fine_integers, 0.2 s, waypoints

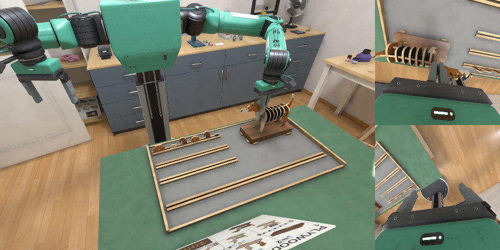R 427 -348 391, -1 0 -100, -39 -92 0, 110. L 479 431 208, -1 0 -100, 1 -100 0, 5. Base. Camera 1040 -106 687, -74 23 -64, 32 95 -3
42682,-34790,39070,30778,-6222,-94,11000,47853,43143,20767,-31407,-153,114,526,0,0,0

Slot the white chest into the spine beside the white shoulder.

42687,-34772,39072,30787,-6225,-95,11000,47863,43128,20280,-31409,-149,109,0,1,-1,-3
